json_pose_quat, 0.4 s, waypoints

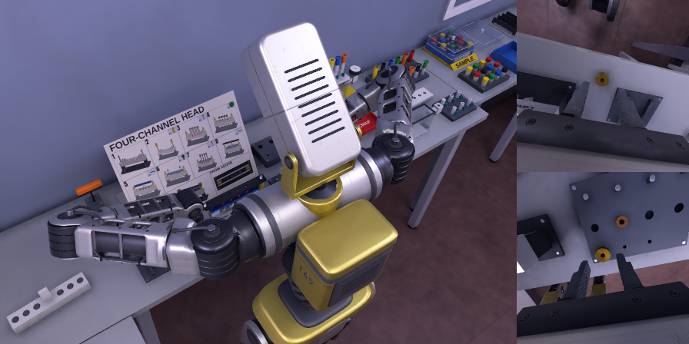R 305 -189 64, 0 0 -100, 3 -100 0, 43. L 278 178 68, 0 0 -100, -3 100 0, 44. Base. Camera -383 428 1216, 54 -37 -76, -53 -84 3
{"right": {"position": [0.305, -0.189, 0.064], "rotation": [0.001, -1.000, -0.016, -0.001], "gripper": 0.043}, "left": {"position": [0.278, 0.178, 0.068], "rotation": [0.002, 0.016, -1.000, -0.001], "gripper": 0.044}, "base": [0.000, 0.000, 0.000]}

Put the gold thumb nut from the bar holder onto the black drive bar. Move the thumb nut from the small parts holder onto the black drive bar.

{"right": {"position": [0.305, -0.189, 0.063]}, "left": {"position": [0.278, 0.178, 0.051], "rotation": [0.001, 0.013, -1.000, 0.000]}}
